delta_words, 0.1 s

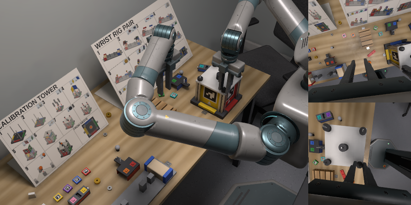R 278 1113 1168, 0 100 0, 74 0 -67, 25. L 15 1017 1072, 0 100 0, 71 0 71, 34. Base. Camera 1275, -2 71 70, 100 3 0

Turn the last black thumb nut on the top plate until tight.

R left 1 near 1 cw 38 close 12 L left 1 B500500500
